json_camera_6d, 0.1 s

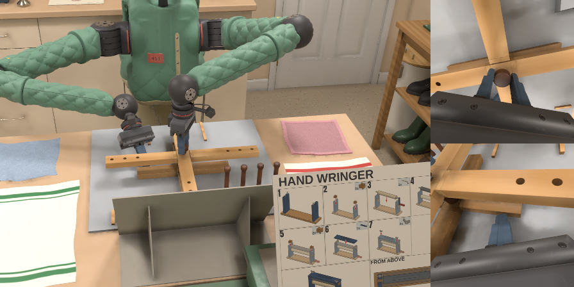R -228 67 1722, 36 91 -18, -87 26 -42, 0. L -101 12 1662, -2 83 56, -26 54 -80, 30. Base. Camera 1060, 3 -82 -56
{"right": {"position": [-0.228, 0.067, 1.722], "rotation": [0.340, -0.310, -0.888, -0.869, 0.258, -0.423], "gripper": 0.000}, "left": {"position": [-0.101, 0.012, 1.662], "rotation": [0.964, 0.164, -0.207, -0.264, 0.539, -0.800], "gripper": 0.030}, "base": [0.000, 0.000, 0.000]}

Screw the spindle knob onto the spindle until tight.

{"right": {"position": [-0.228, 0.067, 1.722], "rotation": [0.340, -0.310, -0.888, -0.869, 0.258, -0.423], "gripper": 0.000}, "left": {"position": [-0.101, 0.012, 1.663], "rotation": [0.725, 0.403, -0.558, -0.688, 0.396, -0.608], "gripper": 0.000}, "base": [0.000, 0.000, 0.000]}
